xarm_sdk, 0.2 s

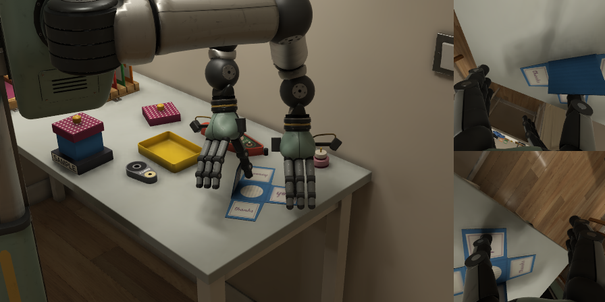R 506 -107 47, -14 -36 -92, -34 -85 39, 126, tips 0 -76 145, 23 74 147, 0 74 147, -23 74 147. L 379 -12 76, -10 -38 -92, 84 46 -28, 126, tips 0 75 145, 23 -74 146, 0 -74 146, -23 -74 147. Base. Camera -46 -1150 807, 30 82 -48, 93 -36 -2
right.set_servo_cartesian([506.3, -106.6, 46.9, 157.1, -0.1, -21.8])
right.set_gripper_position(850)
right.move_thumb(0.0, -75.8, 144.7)
right.move_index(23.0, 73.8, 146.7)
right.move_middle(0.0, 73.8, 146.7)
right.move_ring(-23.0, 74.3, 147.0)
left.set_servo_cartesian([378.6, -12.3, 75.5, -162.9, 15.9, 123.8])
left.set_gripper_position(850)
left.move_thumb(0.0, 75.1, 145.2)
left.move_index(23.0, -74.0, 146.4)
left.move_middle(0.0, -74.2, 146.3)
left.move_ring(-23.0, -73.7, 146.7)
base.move(0.0, 0.0, 0.0)

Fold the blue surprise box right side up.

right.set_servo_cartesian([504.5, -106.4, 45.3, 156.5, -0.1, -23.1])
right.move_thumb(0.0, -76.3, 145.1)
right.move_index(23.0, 73.6, 146.8)
right.move_middle(0.0, 73.6, 146.8)
right.move_ring(-23.0, 74.2, 147.0)
left.set_servo_cartesian([368.7, -1.6, 66.6, -161.3, 14.3, 119.1])
left.set_gripper_position(849)
left.move_thumb(0.0, 75.3, 145.2)
left.move_index(23.0, -74.4, 146.2)
left.move_middle(0.0, -73.9, 146.4)
left.move_ring(-23.0, -74.1, 146.5)
base.move(0.1, -0.2, 0.0)
